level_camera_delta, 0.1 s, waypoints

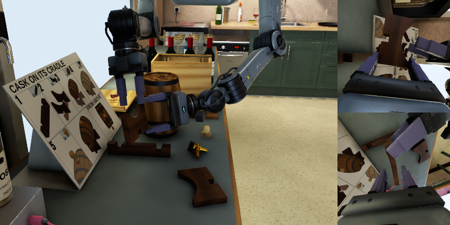R -98 278 809, 11 94 -31, 96 -19 -22, 40. L -64 338 850, -94 10 -32, -16 -98 14, 80. Base. Camera 464, 0 36 93, 100 0 0

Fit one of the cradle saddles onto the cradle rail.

R500503499500500500500 L500500500500500500490 B500500500
